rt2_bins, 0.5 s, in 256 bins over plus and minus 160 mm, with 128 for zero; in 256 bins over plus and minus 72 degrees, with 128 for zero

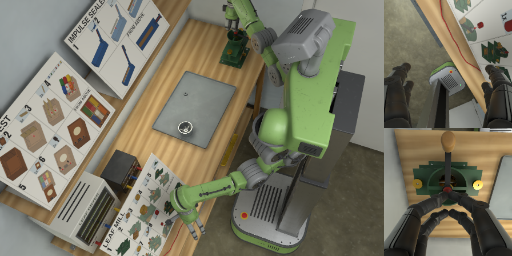R 460 -563 212, 0 0 -100, 0 100 0, 0, tips 19 -6 147, 18 8 148, -18 8 147, -18 -6 147. L 310 451 148, 0 0 -100, 82 -58 0, 126, tips 18 74 147, 18 -74 147, -18 -74 147, -18 74 147. Base. Camera 37 808 1580, 25 -46 -85, -93 -36 -8

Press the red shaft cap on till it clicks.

0 129 129 124 128 128 128 255 128 133 125 128 121 124 128 123 125 128 133 125 128 128 128 128 128 128 0 128 128 128 128 128 128 128 128 128 128 128 128 128 128 128
